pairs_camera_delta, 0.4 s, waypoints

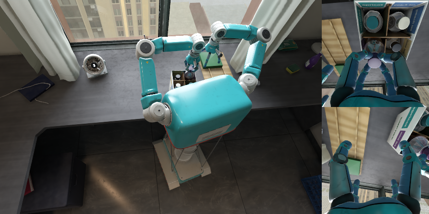R 310 -318 1182, -3 50 87, -91 -36 18, 126, tips 0 -71 123, 71 0 123, 0 71 123, -71 0 123. L 189 -245 1161, -4 49 87, -66 64 -39, 23, tips 0 15 122, 17 0 122, 0 -21 122, -19 0 122. Base. Camera 1930, 4 -50 -87

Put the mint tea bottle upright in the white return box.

R: position x=+0 y=+0 z=+0 index index_x=+1 index_y=+0 index_z=-1 middle middle_x=+0 middle_y=+0 middle_z=+0 ring ring_x=+0 ring_y=+0 ring_z=+0 | L: position x=-2 y=+28 z=+48 rotation rx=+0.0 ry=+0.1 rz=+0.0 grip=-15 thumb thumb_x=+0 thumb_y=-15 thumb_z=-8 index index_x=-36 index_y=-8 index_z=-29 middle middle_x=+1 middle_y=+37 middle_z=-27 ring ring_x=+35 ring_y=-8 ring_z=-26 | base forward=+0 left=+0 turn_left=+0.0
